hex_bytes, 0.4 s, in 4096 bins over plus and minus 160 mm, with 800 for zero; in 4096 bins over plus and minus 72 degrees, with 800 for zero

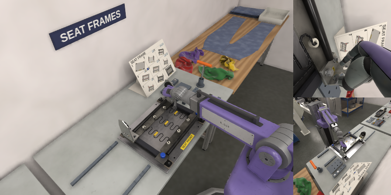R 120 896 975, 29 79 54, -85 -4 52, 10, tips 15 27 122, 15 68 123, 7 36 86, -8 31 77, -18 32 70. Base. Camera 999, -3 68 74, 100 4 0

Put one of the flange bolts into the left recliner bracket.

798CCF8208B18D6842E6F8007FE7F88007EC8017F37FE7FA7F380080180A7FC7F7800800800
